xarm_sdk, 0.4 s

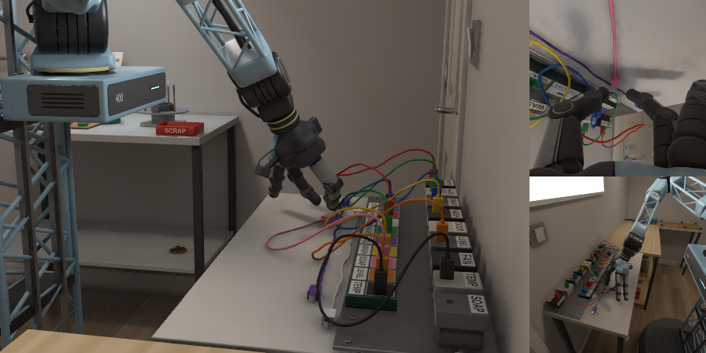R 553 36 51, 37 35 -86, -71 70 -2, 29, tips 0 -27 176, 30 122 160, 0 25 178, -30 124 157. Base. Camera 673 -1274 394, -17 96 -22, 98 18 0
arm.set_servo_cartesian([552.9, 36.1, 51.0, -178.7, 30.2, -133.9])
arm.set_gripper_position(159)
arm.move_thumb(0.0, -26.9, 175.8)
arm.move_index(30.3, 121.8, 159.6)
arm.move_middle(0.0, 25.0, 178.2)
arm.move_ring(-30.3, 124.3, 156.8)
base.move(0.0, 0.0, 0.0)

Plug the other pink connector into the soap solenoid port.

arm.set_servo_cartesian([551.3, 36.6, 27.7, -178.6, 30.2, -134.0])
arm.set_gripper_position(160)
arm.move_thumb(0.0, -27.5, 175.6)
arm.move_index(30.3, 125.8, 155.6)
arm.move_middle(0.0, 24.7, 178.2)
arm.move_ring(-30.3, 124.4, 156.8)
